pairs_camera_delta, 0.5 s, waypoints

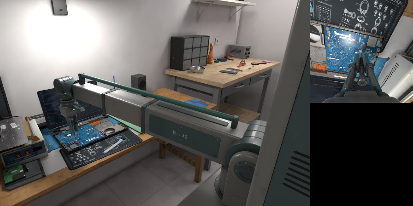R -395 129 968, 4 93 36, -54 32 -78, 9. Base. Camera 576, 1 -92 -38

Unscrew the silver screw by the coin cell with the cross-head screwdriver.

position x=-3 y=+9 z=+0 rotation rx=-0.9 ry=-4.7 rz=-1.4 grip=-9 | base forward=+0 left=+0 turn_left=+0.0
